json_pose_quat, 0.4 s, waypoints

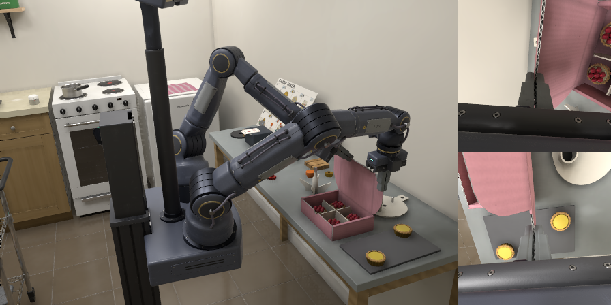R 603 -188 176, 0 9 -100, 100 9 1, 2. L 564 -47 226, 77 7 -63, -63 -6 -77, 2. Base. Camera -111 -1188 786, 21 90 -38, 97 -25 -5
{"right": {"position": [0.603, -0.188, 0.176], "rotation": [0.031, -0.676, -0.736, -0.033], "gripper": 0.002}, "left": {"position": [0.564, -0.047, 0.226], "rotation": [0.315, -0.667, 0.610, -0.290], "gripper": 0.002}, "base": [0.000, 0.000, 0.000]}

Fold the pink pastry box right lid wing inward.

{"right": {"rotation": [0.033, -0.675, -0.736, -0.030], "gripper": 0.000}, "left": {"position": [0.562, -0.047, 0.220], "rotation": [0.358, -0.645, 0.592, -0.324], "gripper": 0.000}}
